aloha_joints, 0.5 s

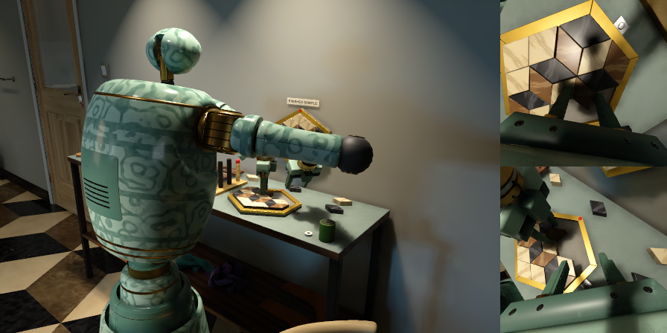R joints 87 67 -89 120 -115 52 -16, 500 -199 854, 33 50 -80, 83 -56 0, 56. L joints 105 -3 -113 76 121 -81 41, 495 -59 802, 0 1 -100, 86 50 0, 45. Torso joints 235. Base. Camera -583 -883 1305, 74 61 -29, 64 -77 0
[1.829, -0.059, -1.972, 1.328, 2.117, -1.415, 0.711, 0.41, 1.510, 1.166, -1.558, 2.099, -2.000, 0.901, -0.281, 0.51, 0.235, 0.000, 0.000, 0.000]

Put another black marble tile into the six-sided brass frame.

[1.954, 0.101, -1.893, 1.531, 2.196, -1.522, 0.570, 0.51, 1.567, 1.029, -1.582, 2.052, -2.060, 0.936, -0.172, 0.51, 0.234, 0.000, 0.000, 0.000]
